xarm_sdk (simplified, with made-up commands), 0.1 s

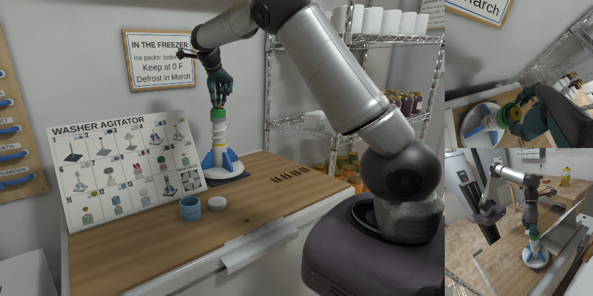R 653 -103 294, -1 1 -100, 43 -90 -2, 39, tips 14 20 124, 24 74 125, 6 75 125, -10 40 61, -22 40 55. Base. Camera -32 487 432, 71 -63 -33, -67 -74 -4
arm.set_servo_cartesian([652.6, -102.7, 293.7, -179.1, 0.5, 25.6])
arm.set_gripper_position(346)
arm.move_thumb(13.8, 20.1, 124.3)
arm.move_index(23.9, 73.6, 125.4)
arm.move_middle(6.3, 74.7, 125.3)
arm.move_ring(-9.7, 40.1, 61.4)
arm.move_little(-21.9, 40.1, 54.7)
base.move(0.0, 0.0, 0.0)

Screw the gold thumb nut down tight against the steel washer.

arm.set_servo_cartesian([652.0, -102.3, 293.1, -179.5, 0.0, 62.1])
arm.set_gripper_position(330)
arm.move_thumb(15.2, 21.0, 124.3)
arm.move_index(23.9, 72.7, 125.3)
arm.move_middle(6.3, 72.7, 125.6)
arm.move_ring(-9.7, 40.1, 63.4)
arm.move_little(-20.9, 39.1, 58.7)
base.move(-0.1, 0.0, 0.0)
